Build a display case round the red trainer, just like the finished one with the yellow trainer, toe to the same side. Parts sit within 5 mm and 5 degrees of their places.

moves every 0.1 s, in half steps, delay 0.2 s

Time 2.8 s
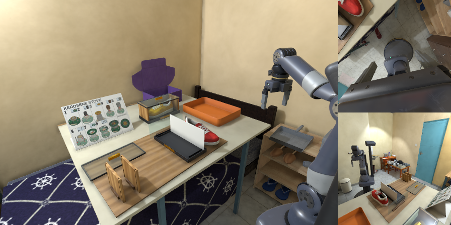C524 R621591454500600500596500528110e636559374

hold
R500498500
R500490500e500490500
R501480499e500480500
R501472499e500470500
R501464501e500464500
R501456501e499460501
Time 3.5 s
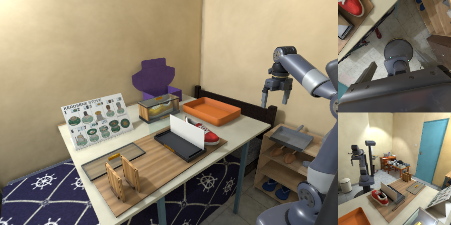C524 R621589454500600500596500528110e636557374

R501450499e500460503
R501450499e500460503
R500458500e500460500
R500462500e500460500
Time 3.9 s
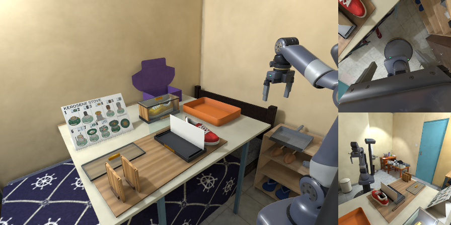C524 R621579454500600500596500528110e636548375

R500458500e500458500
R501458499e500458500
R503462500e500460500
R503458500e500460500
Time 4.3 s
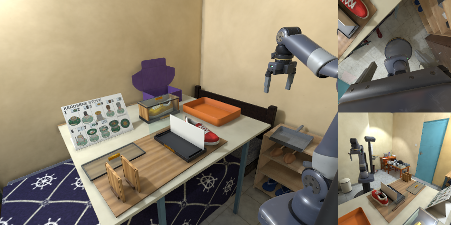C524 R621570454500600500596500528110e636539375

R500460500e500460500
R500460500e500458500
R501460499e500458500
R501456499e500458500
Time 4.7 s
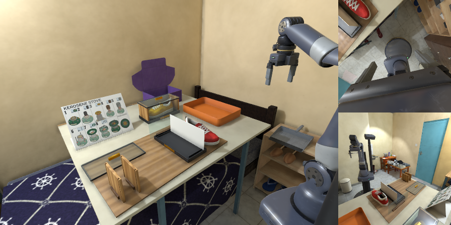C524 R621561454500600500596500528110e636530375

R500460500e500460500
R501460501e500460500
R503462500e500460500
R501460499e500460500
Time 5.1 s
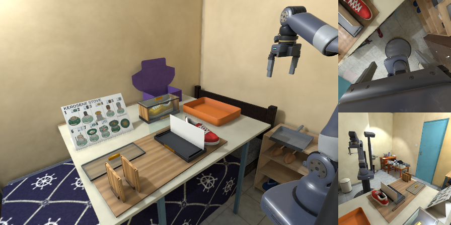C524 R621552454500600500596500528110e636521375

R500460500e500460500
R500458500e500460500
R501458499e500458500
R501460499e500458500
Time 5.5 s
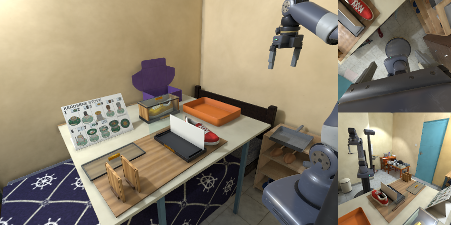C524 R621543454500600500596500528110e636513375

R501458501e500458500
R501460501e500460500
R501464499e500460497
R501470499e501460496
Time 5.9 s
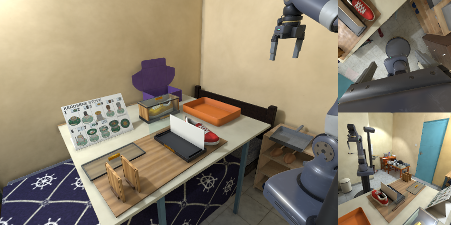C524 R621534454500600500596500528110e636503375

R500480500e500470497
R501490501e500486500
hold
hold
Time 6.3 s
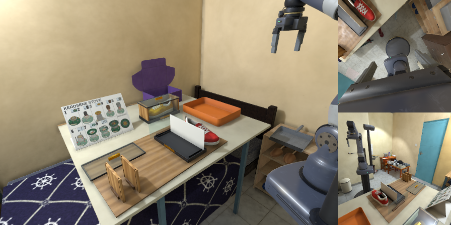C524 R621528454500600500596500528110e636495374

hold
hold
B502504505
B506513518
B511525535
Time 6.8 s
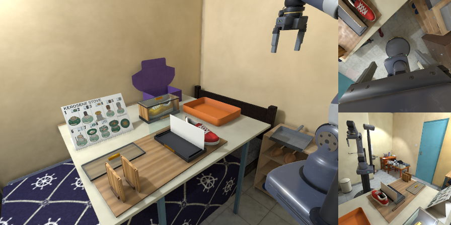C524 R621527454500600500596500528110e636495375

B516536549
B519544560
B520547564
B520547563
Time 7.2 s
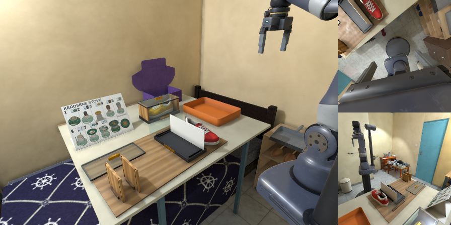C524 R602527453500600500593500537110e624495375

B518542558
B515534548
B510523532
B505511516
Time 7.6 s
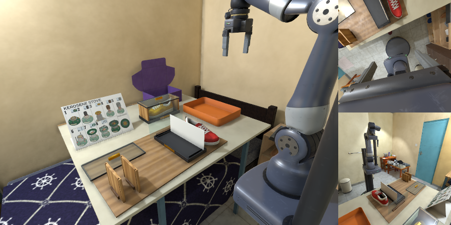C524 R562527446500600500584500554110e599495374

hold
hold
hold
hold
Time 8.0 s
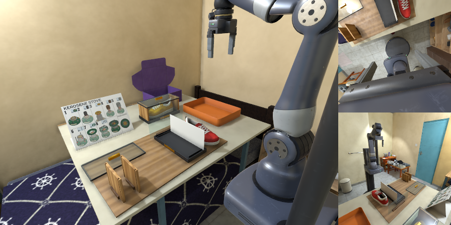C524 R550527442500600500581500559110e592495372

hold
hold
R494506497500500500460
R483516495500500500460
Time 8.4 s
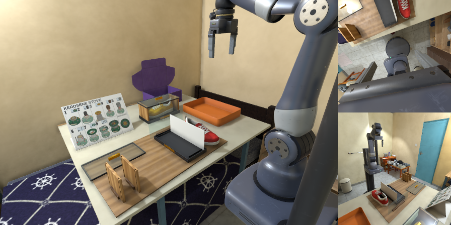C524 R551527442500600500581500559110e592495373

R457536487500498500460
R430558480500498500460
R407578472500498500460
R395590468501498501461
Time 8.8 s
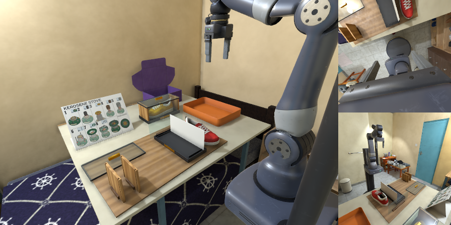C524 R544533440500600500580500560088e592495373

R390592467500498503500
R386596466499498501500
R388594467499498501500
R389594466
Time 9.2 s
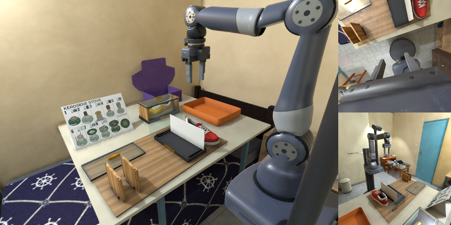C524 R521553433501600500579500561052e587495377

R390592467500498503500
R388594467500496503500
R386594466
R388594467500498503500
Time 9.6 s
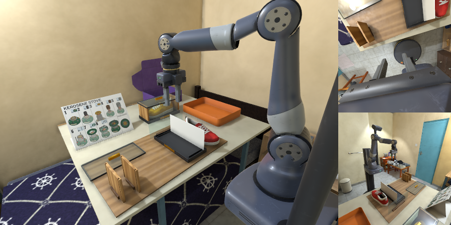C524 R496574425501600500578500562044e572498384

R388594467500498503500
R388594467499496501500
R388592467
R386594469501498501500
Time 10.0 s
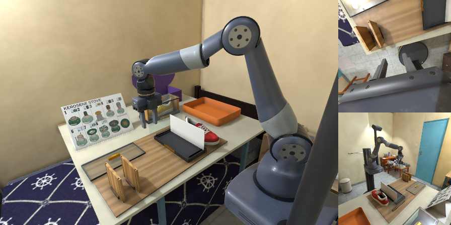C524 R472595417501600500577500564044e550507389

R389592468501498501500
R389592468500498503500
R402582472500498503500
R417568476500498503500
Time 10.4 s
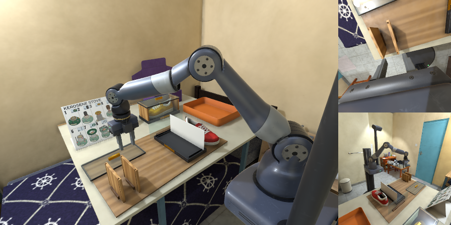C524 R447616409501600500576499565044e527525390

R446544484
R473522494
R492504500
R500500500
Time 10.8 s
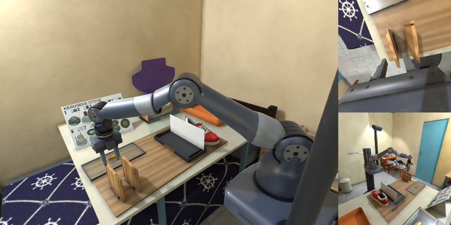C524 R432629404501600500575499566044e512545389

hold
hold
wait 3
R503496500
hold
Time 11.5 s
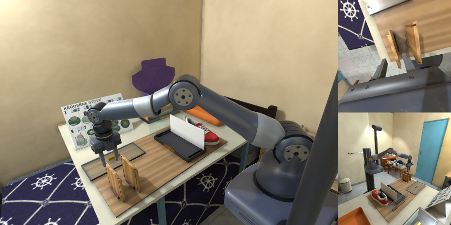C524 R431629404500600500575500566044e512546389

R504496501
hold
hold
R503498497500500500486
hold
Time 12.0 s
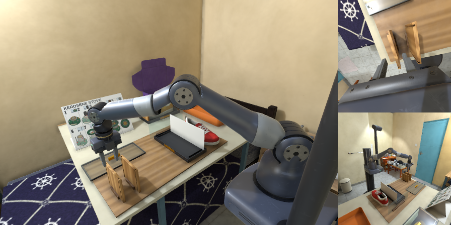C524 R431629404500600500575500566044e512546389

R503498500
hold
R503502500
R503514500
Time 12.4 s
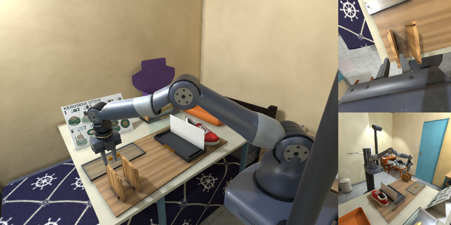C524 R431629404500600500575500566030e512546389

R503530500
R503552500
R501570501
R503570503
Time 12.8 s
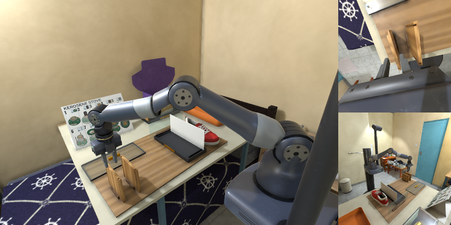C524 R431633404500600500575500566030e511548389

R503560503
R503540500
R501518499
hold
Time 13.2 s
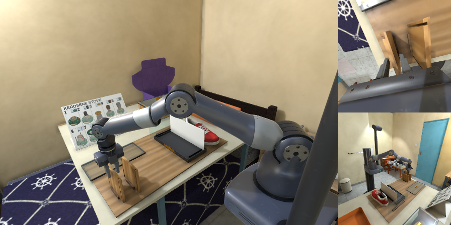C524 R431648405500600500575500566030e508555390

R503498500
R503498500500500500470
hold
hold
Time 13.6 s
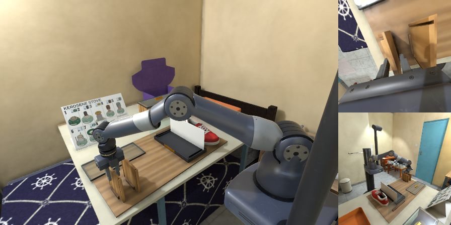C524 R431650404500600500575500566030e508556390

hold
hold
hold
hold
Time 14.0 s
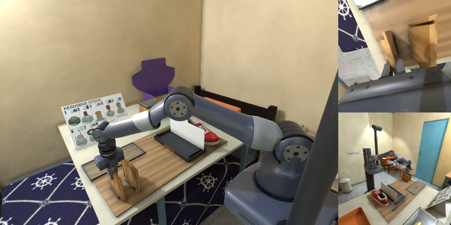C524 R431650404500600500575500566012e508556390

hold
R503490500
R503478500
R503450500500502500500
R504424501500506500500
R506398503500514500500
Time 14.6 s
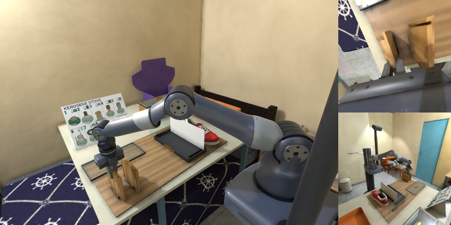C524 R431648404500600500575500566012e508555390

R511388503500524500500
R530384515500534500500
R556390528500540500500
R582406545500544500500
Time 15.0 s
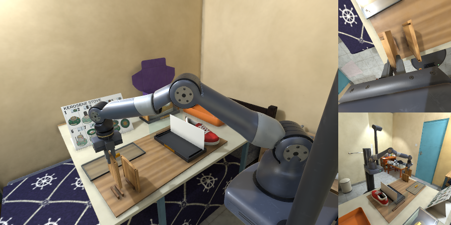C524 R433626405500600500584500555012e512545389

R603428554500544500500
R613456561500544500500
R616480564500544500500
R615494563500542500500
